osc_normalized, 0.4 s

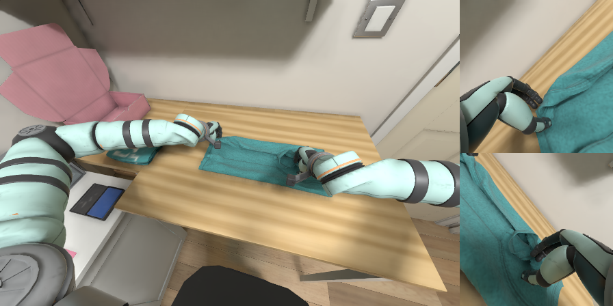R 501 -90 36, 18 3 -98, 97 14 18, 27, tips 12 20 105, 18 59 105, 3 59 105. L 570 203 28, 20 -7 -98, -98 0 -20, 27, tips 12 -20 104, 18 -59 105, 3 -59 105. Base. Camera 178 24 442, 62 21 -76, 26 -96 -5

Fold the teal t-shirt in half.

[-0.117, -0.003, 0.001, -0.018, 0.109, 0.039, 0.20, 0.000, 0.000, 0.000, 0.000, 0.006, 0.000, 0.000, 0.006, 0.000, -0.103, 0.029, -0.001, 0.051, 0.096, -0.067, 0.18, 0.000, 0.000, 0.000, 0.000, -0.007, 0.000, 0.000, -0.007, 0.000, 0.000, 0.000, 0.000]
